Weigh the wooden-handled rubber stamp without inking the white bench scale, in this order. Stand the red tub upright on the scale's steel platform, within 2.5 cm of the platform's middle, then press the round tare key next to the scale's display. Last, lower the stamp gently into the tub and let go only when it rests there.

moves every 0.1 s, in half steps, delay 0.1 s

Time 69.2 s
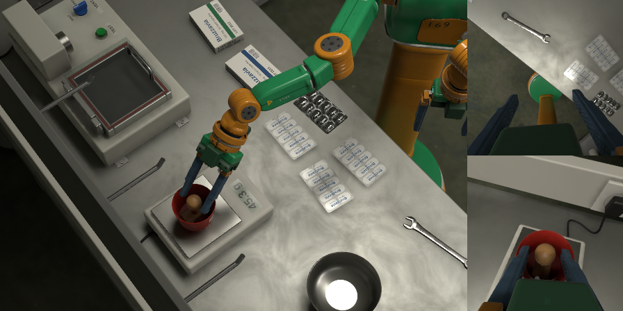C562 R475857417456573448424500565046e547808474 L595828442500600500401499512080e633786474

R537422542500502500503
R537424542
R531432537501500499534
R521450527
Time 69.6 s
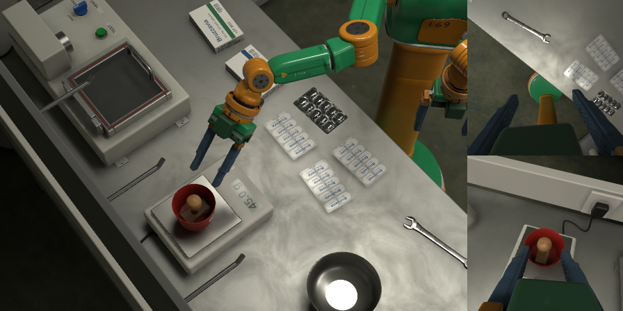C562 R482839426455573448425500566046e559795474 L596828442500600500401499512080e633786474

R513470518
R507486510
hold
hold
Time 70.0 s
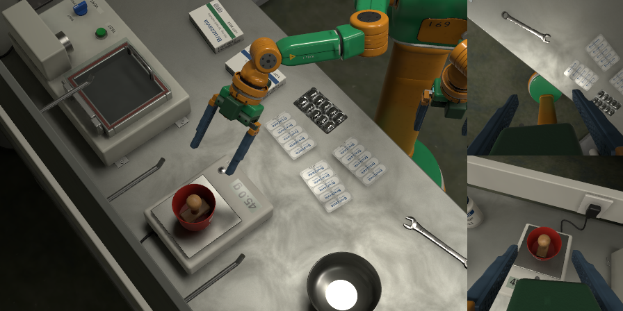C562 R484833428456573448424501565080e560792475 L595829442500600500401499512080e633786474

hold
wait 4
R501500501
hold
hold
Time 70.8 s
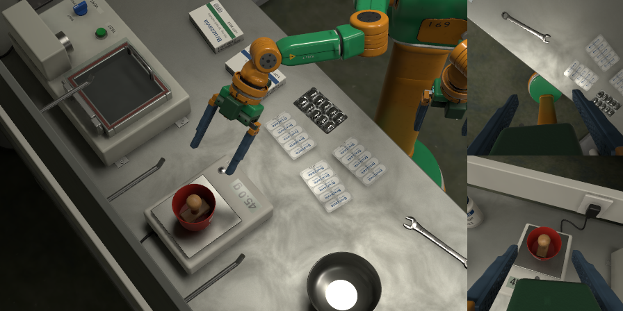C562 R484834428456574449424500565080e560793475 L595828442499600500401499512080e633786474

hold
hold
hold
hold
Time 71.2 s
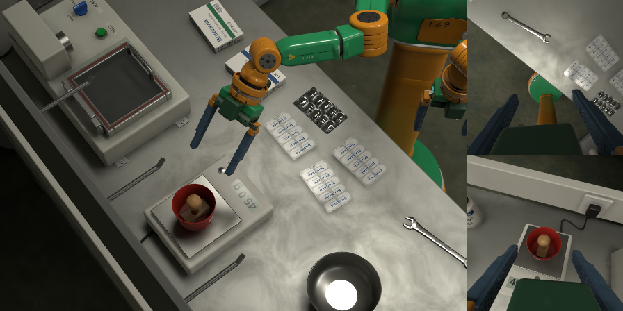C562 R484834428456574449424501565080e560792475 L595828442499600500401499512080e633786474

hold
hold
hold
hold
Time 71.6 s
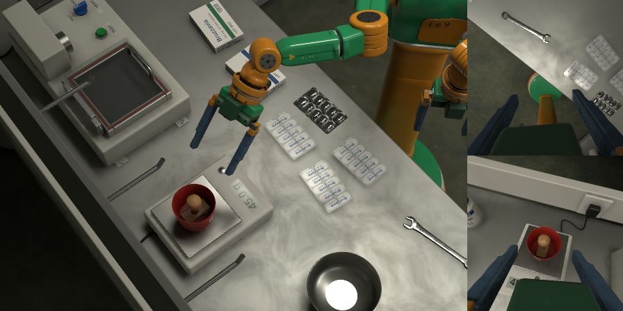C562 R484834428456574449424500565080e560793475 L595828442499600500401499512080e633786474

done
